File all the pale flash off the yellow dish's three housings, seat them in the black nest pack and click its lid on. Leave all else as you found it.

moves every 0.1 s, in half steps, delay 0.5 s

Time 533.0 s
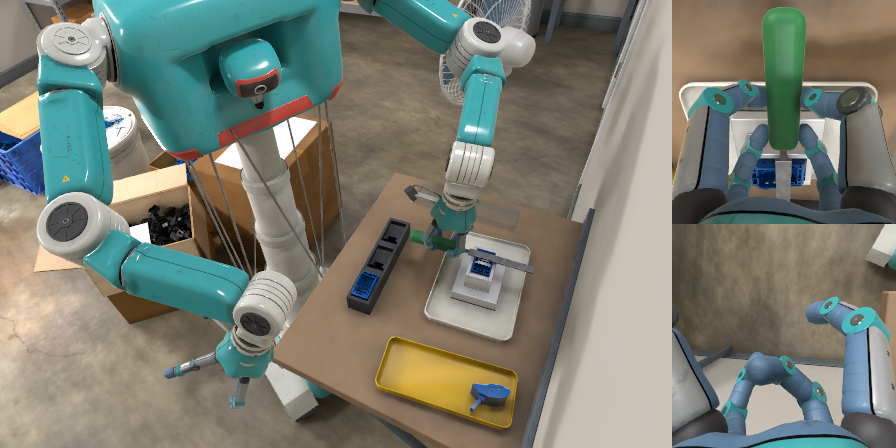C546 R434679330456590494588544516071t500398603i532500624m500483579r468500623e391617359 L533687403488599505465491593033t500523623i523500622m500476622r477500622e550617470

L520500497t501476487i463497472m505537475r534497477
L538502486500500500500t501476487i463497472m505537475r534497477
L539500486t501476487i463497472m505537475r534497477
L513498495t501476487i463497472m505537475r534497477
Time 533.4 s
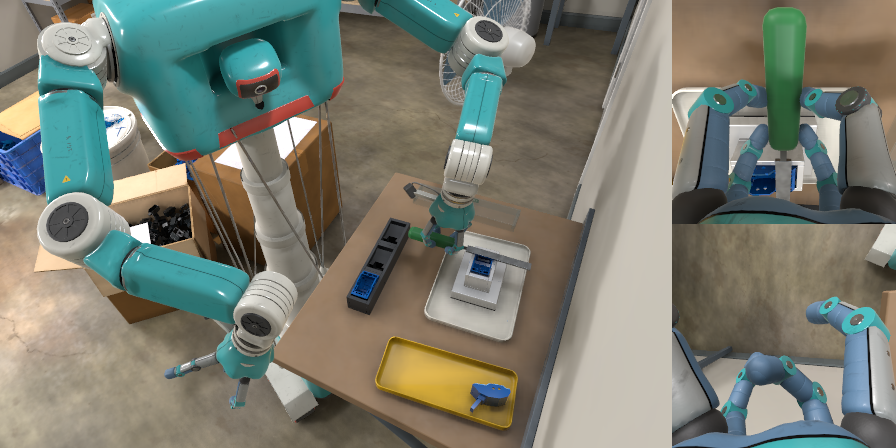C546 R434679330456590494588544516071t500398603i532500624m500483579r468500623e391617359 L528687408487599506464490593033t500523623i524500622m500476622r477500622e552618473

L479496508t501476487i463497473m505537475r534497477
L459496515501500502500t501476487i463497473m505537475r534497477
L458496518t501476487i463497473m505537475r534497477
L483496506t501476487i463497473m505537475r534497477
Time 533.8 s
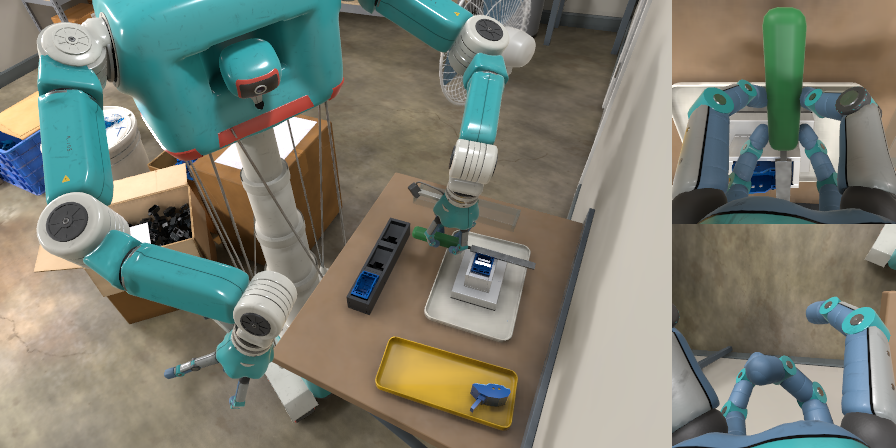C546 R434679330456590494588544516071t500398603i532500624m500483579r468500623e391617359 L533687406487599505465490593033t500523623i524500622m500476622r477500622e552618473

L516498490t501476487i463497473m505537475r534497477
L535500479t501476487i463497473m505537475r534497477
L537500478500500500500t501476487i463497473m505537475r534497477
L510498492t501476487i463497473m505537475r534497477
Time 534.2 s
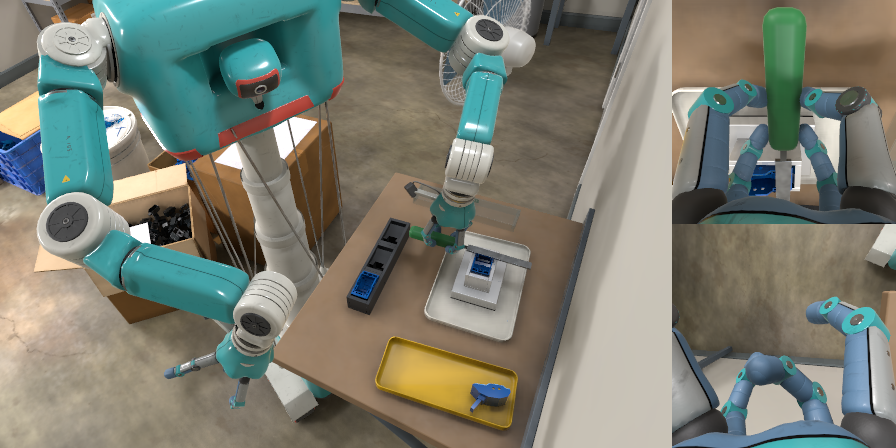C546 R434679330456590494588544516071t500398603i532500624m500483579r468500623e391617359 L529687407487599506464490593033t500523623i524500622m500476622r477500622e552618473

L479496508t501476487i463497473m505537475r534497477
L461496516501500502500t501476487i463497473m505537475r534497477
L458494518t501476487i463497473m505537475r534497477
L483496506t501476487i463497473m505537475r534497477
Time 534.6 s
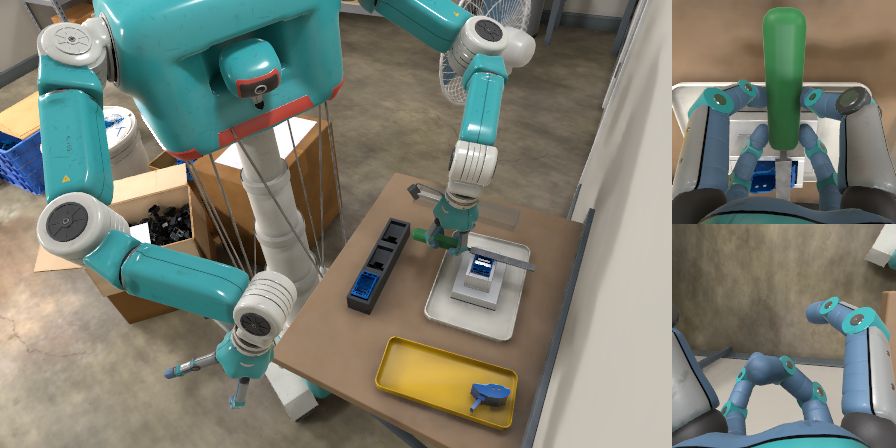C546 R434679330456590494588544516071t500398603i532500624m500483579r468500623e391617359 L534687404487599506464490593033t500523623i524500622m500476622r477500622e551617471

L516500490t501476487i463497473m505537475r534497477
L535500479t501476487i463497473m505537475r534497477
L535498479500502500500t501476487i463497473m505537475r534497477
L512498491t501476487i463497473m505537475r534497477
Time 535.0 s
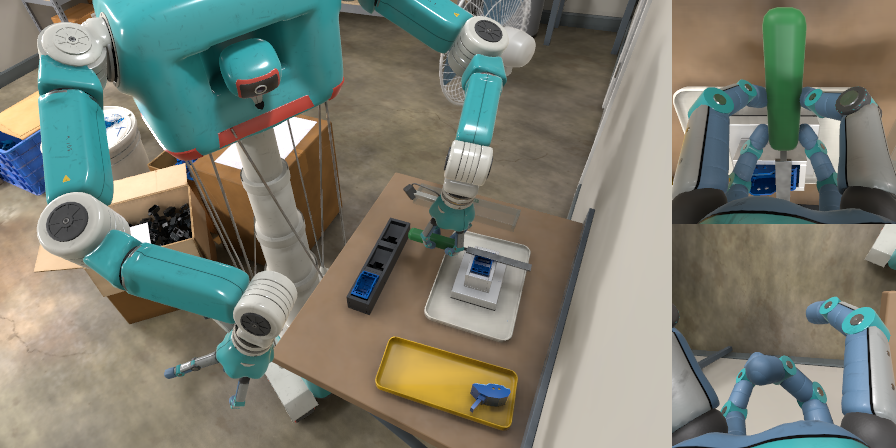C546 R434679330456590494588544516071t500398603i532500624m500483579r468500623e391617359 L529687406487599506464490593033t500523623i524500622m500476622r477500622e551617471

L479496506t501476487i463497473m505537475r534497477
L461494514t501476487i463497473m505537475r534497477e499512509
L457492516501502504500t501476487i463497473m505537475r534497477
L481494507t501476487i463497473m505537475r534497477
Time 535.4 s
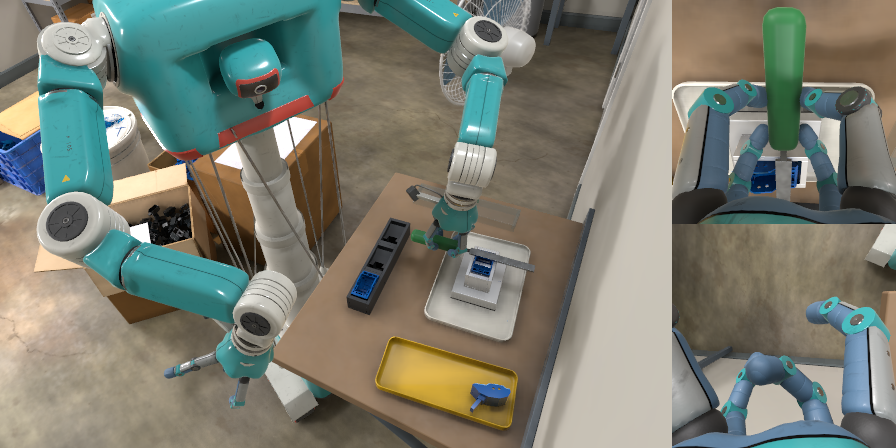C546 R434679330456590494588544516071t500398603i532500624m500483579r468500623e391617359 L533687404487599506464490593033t500523623i524500622m500476622r477500622e550617470

L514498491t501476487i463497473m505537475r534497477
L534500481500500500500t501476486i463497472m505537475r534497477
L535500481t501476486i463497472m505537475r534497477
L512498491t501476486i463497472m505537475r534497477
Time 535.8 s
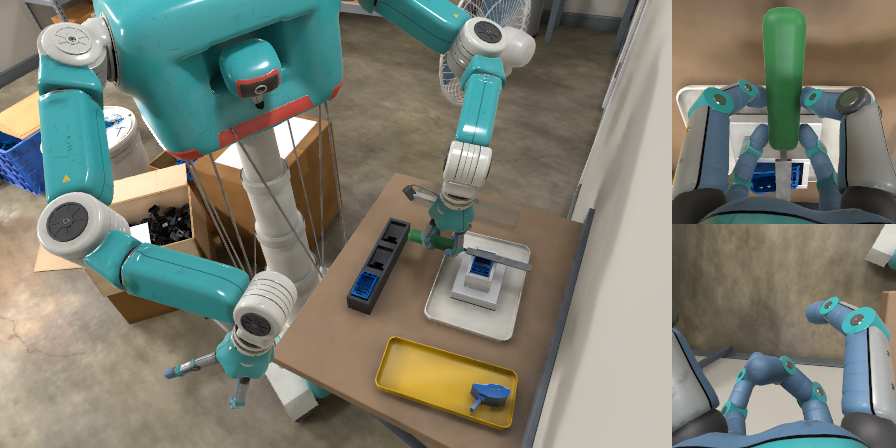C546 R434679330456590494588544516071t500398603i532500624m500483579r468500623e391617359 L529687405488599505464490593033t500523623i524500622m500476622r477500622e550618470

L481494505t501476486i463497472m505537475r534497477
L461494514t501476487i463497473m505537475r534497477
L455494517501502504500t501476487i463497473m505537475r534497477
L483496506t501476487i463497473m505537475r534497477
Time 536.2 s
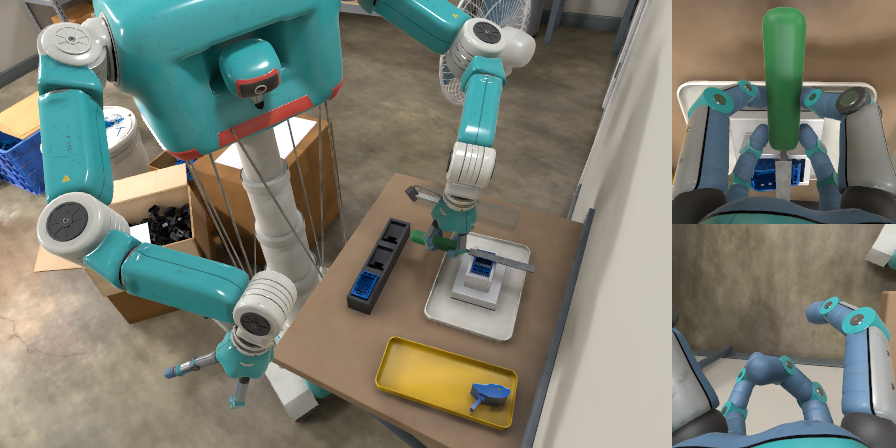C546 R434679330456590494588544516071t500398603i532500624m500483579r468500623e391617359 L532687403488599506463490593033t500523623i524500622m500476622r477500622e550618469

L517500494501502502500t501476487i463497473m505537475r534497477
L534502483500502500500t501476486i463497472m505537475r534497477
L537502480t501476486i463497472m505537475r534497477
L512500491t501476486i463497472m505537475r534497477
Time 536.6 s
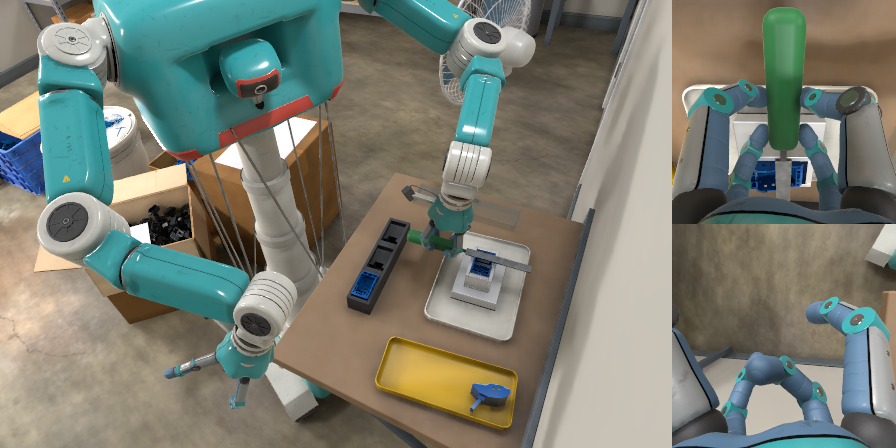C546 R434679330456590494588544516071t500398603i532500624m500483579r468500623e391617359 L527686404487599506464490593033t500523623i524500622m500476622r477500622e550618470

L479498508t501476486i463497472m505537475r534497477
L459496517t501476486i463497473m505537475r534497477
L458494518t501476486i463497473m505537475r534497477
L471496513501500504500t501476486i463497473m505537475r534497477
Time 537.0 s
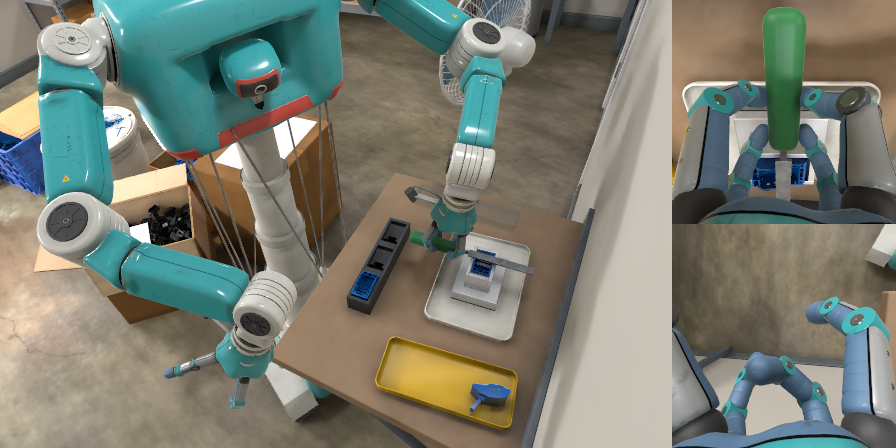C546 R434679330456590494588544516071t500398603i532500624m500483579r468500623e391617359 L532686401487599506465490593033t500523623i524500622m500476622r477500622e549617468

Lt501476486i463497473m505537475r534497477
Lt501476486i463498472m505537475r534497477
Lt501476486i463498472m505537475r534497477
Lt501476486i463498472m505537475r534497477
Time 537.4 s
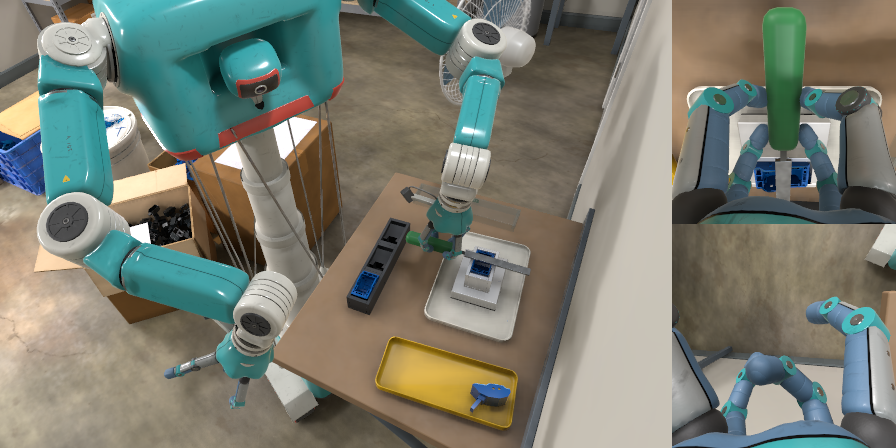C546 R434679330456590494588544516071t500398603i532500624m500483579r468500623e391617359 L526686403487599506465490593033t500523623i524500622m500476622r477500622e549618468

L499500503500500500500t501476486i463498473m505537475r534497477
L501508508497500492500t501476486i463498473m505537475r534497477
L505514513493500486500t501476486i463498473m505537475r534497477
L507518514492500484500t501476486i463498473m505537475r534497477
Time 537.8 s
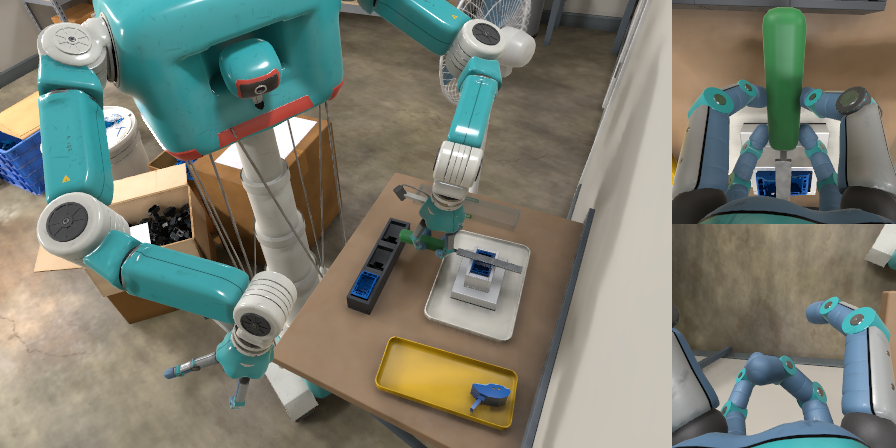C546 R434679330456590494588544516071t500398603i532500624m500483579r468500623e391617359 L525686404487599506465490593033t500523623i524500622m500476622r477500622e549618469

L502518516493500486500t501476486i463498473m505537475r534497477
L485514523t501476486i463498472m505537475r534497477
L471510530t501476486i463498472m505537475r534497477
L464504528t501476486i463498473m505537475r534497477
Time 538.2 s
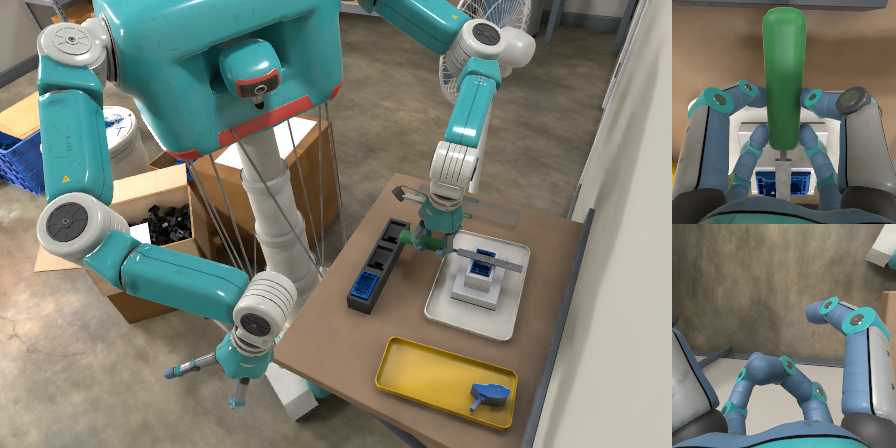C546 R434679330456590494588544516071t500398603i532500624m500483579r468500623e391617359 L525688405493600503464495593033t500523623i524500622m500476622r477500622e550618470

L472500523t501476486i463498473m505537475r534497477
L501498508t501476486i463498473m505537475r534497477
L527496492t501476486i463498473m505537475r534497477
L541494485t501475486i463498473m505537475r534497477e502498499
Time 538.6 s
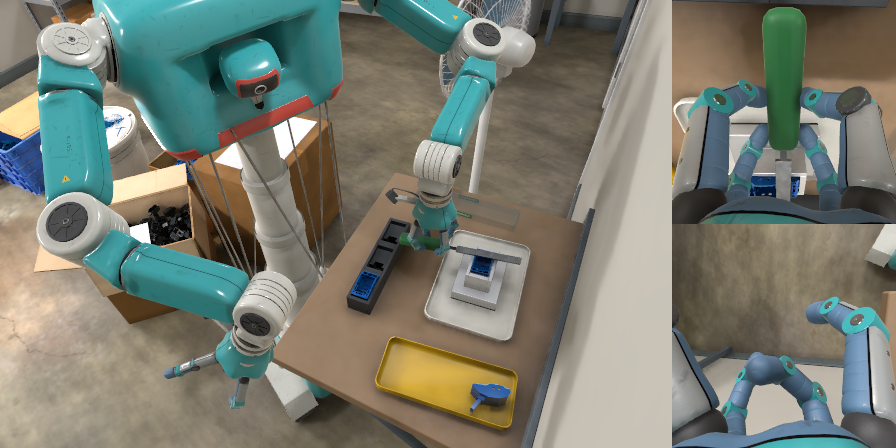C546 R434679330456590494588544516071t500398603i532500624m500483579r468500623e391617359 L524691408500600499464501593033t500523623i524500622m500476622r477500622e551619472

L532494488t501475486i463498473m505537475r534497477
L500498500t501475486i463498473m505537475r534497477
L472500510t501475486i463498473m505537475r534497477
L457502516t501475486i463498473m505537475r534497477
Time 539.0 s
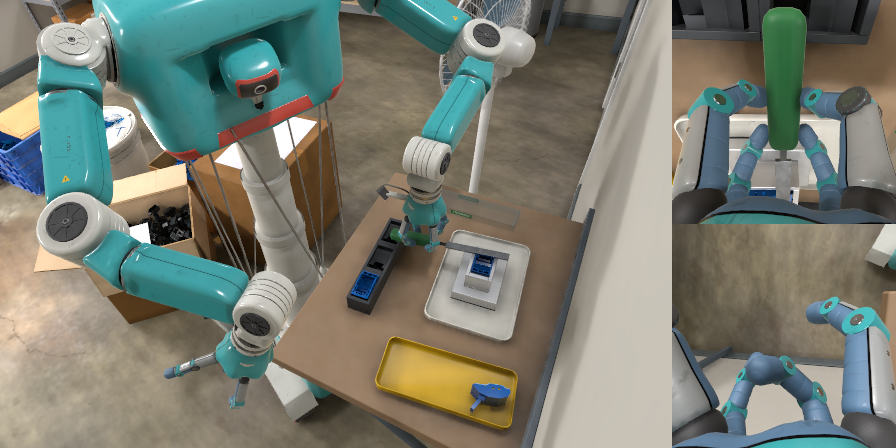C546 R434679330456590494588544516071t500398603i532500624m500483579r468500623e391617359 L522691411500600500464500593033t500523623i524500622m500476622r477500622e551620474

L464500513t501475486i463498473m505537475r534497477
L496498499t501475486i463498473m505537475r534497477
L524496485t501475486i463498473m505537475r534497477
L539494477t501475486i463498473m505537475r534497477
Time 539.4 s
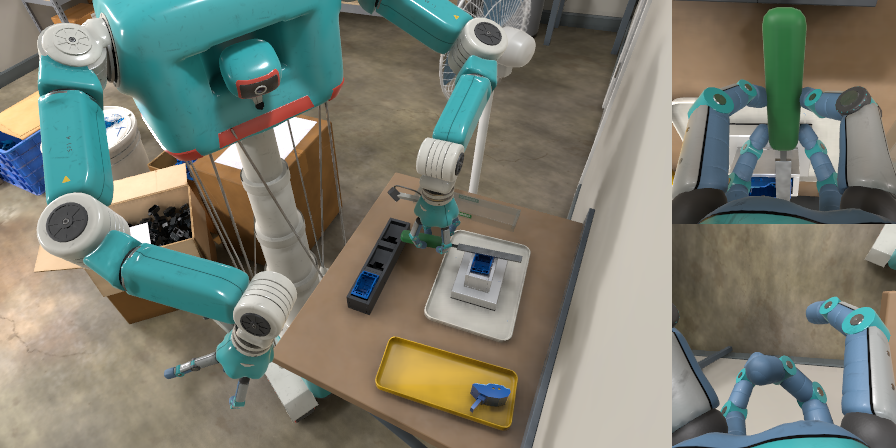C546 R434679330456590494588544516071t500398603i532500624m500483579r468500623e390617359 L524691410500600500464500593033t500523623i524500622m500476622r477500622e551620474

L530494483500500500500t501475486i463498473m505537475r534497477
L499498498t501475486i463498473m505537475r534497477
L470500511501500502500t501475486i463498473m505537475r534497477
L456500518t501475486i463498473m505537475r534497477
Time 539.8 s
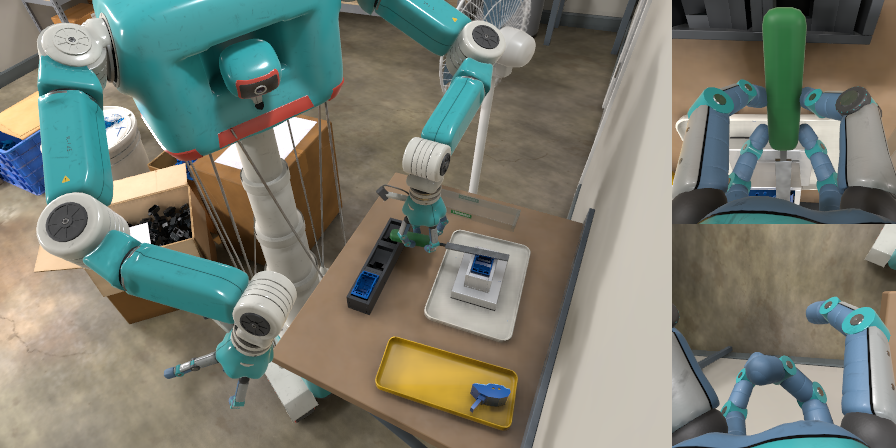C546 R434679330456590494588544516071t500398603i532500624m500483579r468500623e390617359 L522691410500600500464500593033t500523623i524500622m500476622r477500622e551620474

L464500513t501475486i463498473m505537475r534497477
L495498498t501475486i463498473m505537475r534497477
L524496485t501475486i463498473m505537475r534497477
L537494480t501475486i463498473m505537475r534497477
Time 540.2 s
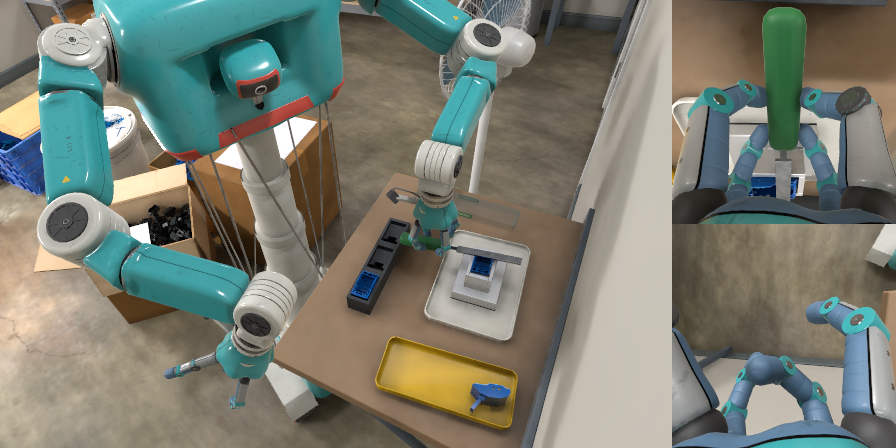C546 R434679330456590494588544516071t500398603i532500624m500483579r468500623e390617359 L523691409500600500464500593033t500523623i524500622m500476622r477500622e551620473

L531494485500500500500t501475485i463498472m505537475r534497477
L499496498t501475485i463498472m505537475r534497477
L472496510501502502500t501475486i463498473m505537475r534497477
L457498516t501475486i463498473m505537475r534497477
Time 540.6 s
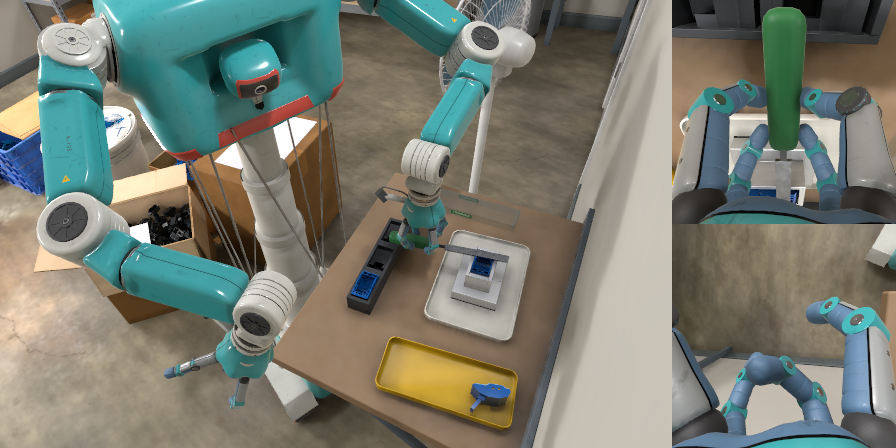C546 R434679330456590494588544516071t500398603i532500624m500483579r468500623e390617359 L521691409500600500464500593033t500523623i524500622m500476622r477500622e550621473

L466498512t501475486i463498473m505537475r534497477
L496496499t501475486i463498473m505537475r534497477
L525494487t501475486i463498473m505537475r534497477
L539494479t501475486i463498473m505536476r534497477
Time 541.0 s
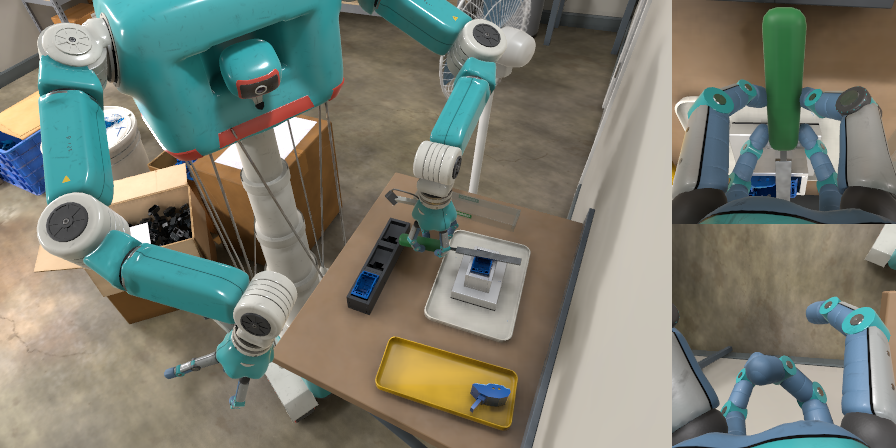C546 R434679330456590494588544516071t500398603i532500624m500483579r468500623e390617359 L523690408500600500463500593033t500523623i524500622m500476622r477500622e550620472

L531494485t501475486i463498473m505536476r534497477
L499496498t501475486i463498473m505536476r534497477
L471500508t501475486i463498473m505536476r534497477e492514501
L455502517t501475486i463498473m505536476r534497477
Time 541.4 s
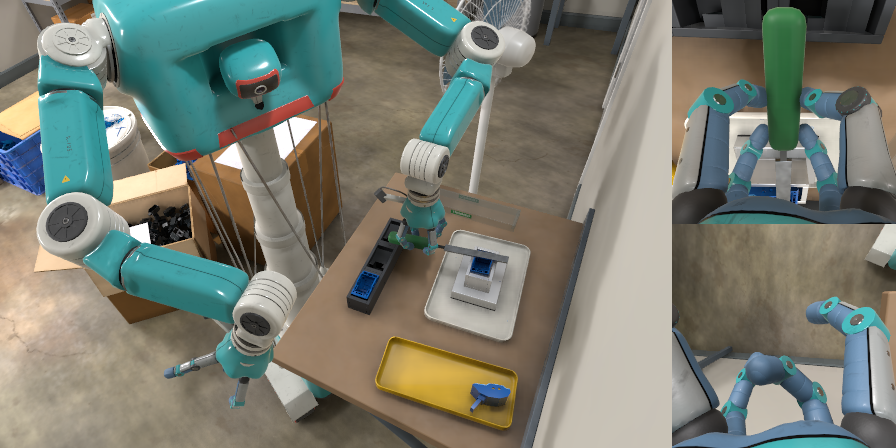C546 R434679330456590494588544516071t500398603i532500624m500483579r468500623e390617359 L521690408500600500463500593033t500523623i524500622m500476622r477500622e550620471

L465500515t501475485i463498473m505537475r534498477
L496498501t501475485i463498473m505537475r534498477
L525496487t501475485i463498473m505537475r534498477
L539494479t501475485i463498473m505536475r534498477
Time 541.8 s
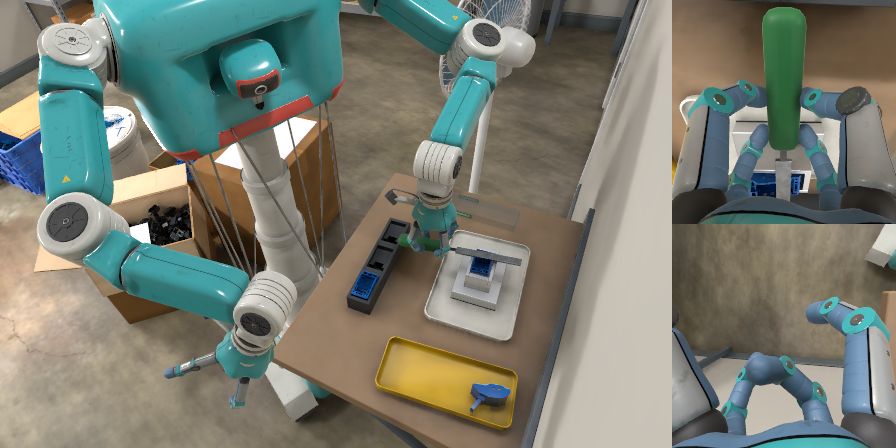C546 R434679330456590494588544516071t500398603i532500624m500483579r468500623e390617359 L522689406500600500464500593033t500523623i524500622m500476622r477500622e550620471

L530496483500500500500t501475485i463498473m505536475r534498477
L498498494t501475485i463498473m505536475r534498477
L465500504501500502500t501475486i463498473m505536476r534498477
L452500509t501475486i463498473m505536476r534498477
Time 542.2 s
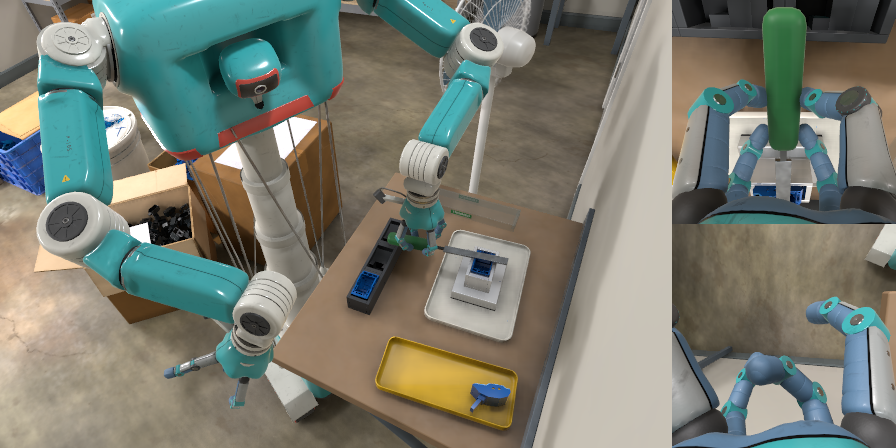C546 R434679330456590494588544516071t500398603i532500624m500483579r468500623e391617359 L520690407500600500464500593033t500523622i524500622m500476622r477500622e549621471

L459500509t501475485i463498473m505536475r534498477
L474498505501500502500t501475485i463498473m505537475r534498477
L492498503t501475485i463498473m505536475r534498477
Lt501475485i463498473m505536475r534498477
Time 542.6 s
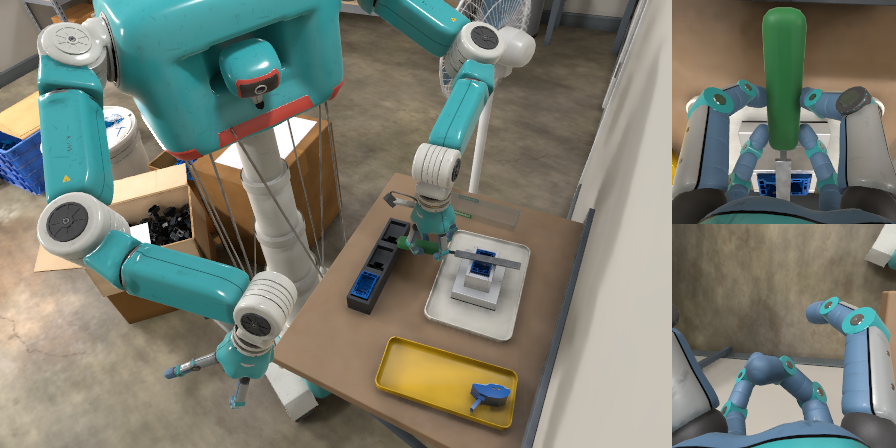C546 R434679330456590494588544516071t500398603i532500624m500483579r468500623e391617359 L521690404500600500464500593033t500523622i524500622m500476622r477500622e548620469

Lt501475485i463498473m505536475r534498477
Lt501475485i463498473m505536475r534498477
Lt501475485i463498473m505536475r534498477
L501498502t501475485i463498473m505536475r534498477
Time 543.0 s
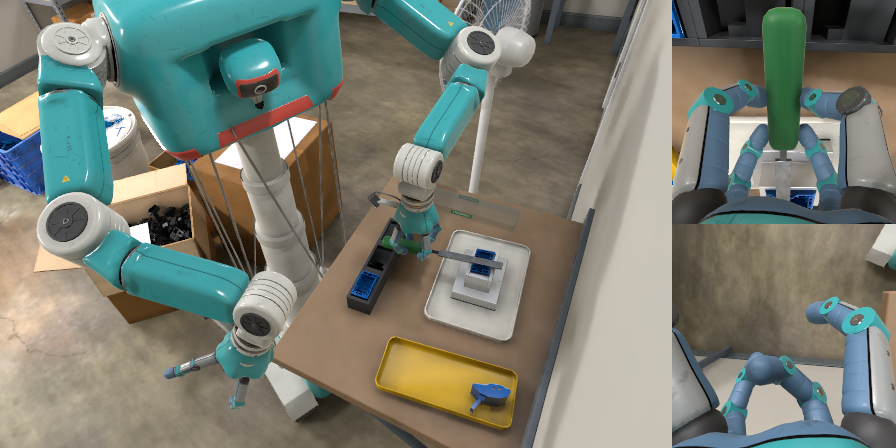C546 R434679330456590494588544516071t500398603i532500624m500483579r468500623e391617359 L516690405499600500464500593033t500523622i524500622m500476622r477500622e547621468

L501500502t501475485i463498473m505536475r534498477
L501500502t501475486i463498473m505536476r534498478
Lt501475486i463498473m505536476r534498478
Lt501475486i463498473m505536476r534498478
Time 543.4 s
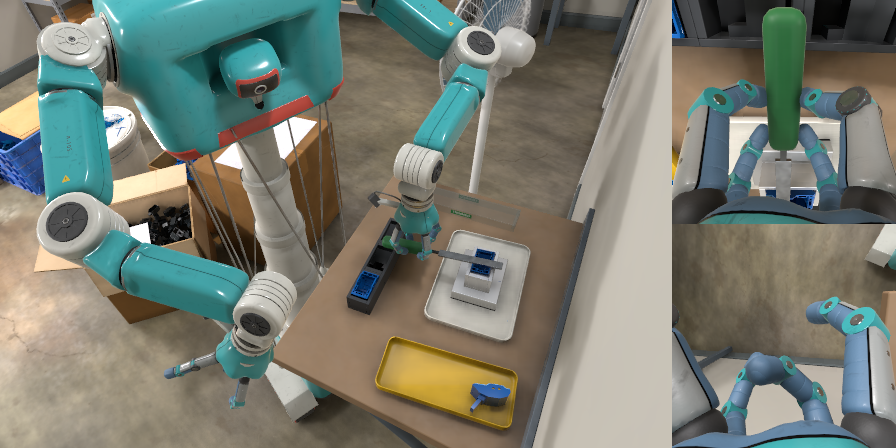C546 R434679330456590494588544516071t500398603i532500624m500483579r468500623e391617359 L516690405499600500464500593033t500523622i524500622m500476622r477500622e547621468

Lt501475485i463498473m505536476r534498477
L504498499t501475485i463498473m505536476r534498477
L516496486t501475485i463498473m505536476r534498477
L529494474500500500500i463498473m505536476r534498478
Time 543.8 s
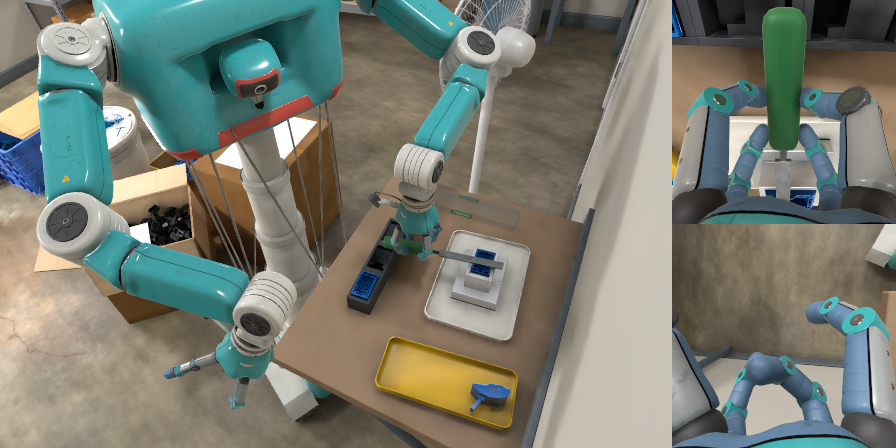C546 R434679330456590494588544516071t500398603i532500624m500483579r468500623e391617359 L516690405500600500464500593033t500523623i524500622m500476622r477500622e547621468

L533494469i463498473m505536476r534498478
L522496473t501475485i463498473m505536476r534498477
L493500488t501475485i463498473m505536476r534498477
L467504502t501475485i463498473m505536476r534498477
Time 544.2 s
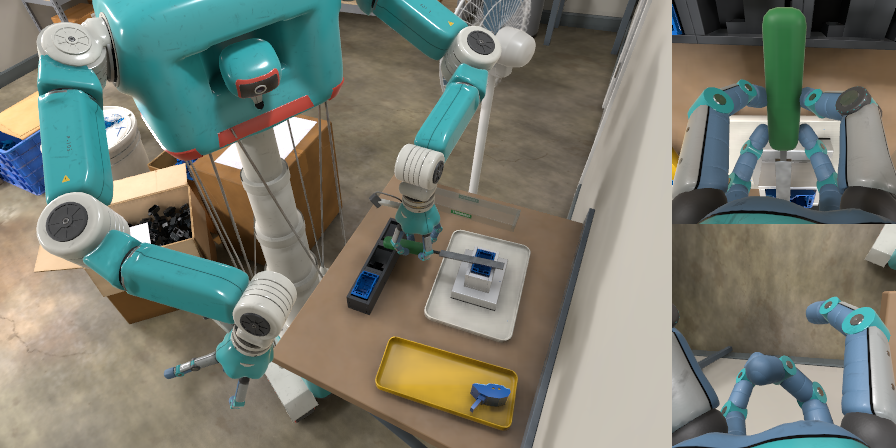C546 R434679330456590494588544516071t500398603i532500624m500483579r468500623e391617359 L517690405500600500464500593033t500523622i524500622m500476622r477500622e547621468

L452508509501500502500t501475485i463498473m505536476r534498477
L462506506t501475485i463498473m505536475r534498477
L495500498t501475485i463498473m505536475r534498477
L526496490t501475485i463498473m505536476r534498477
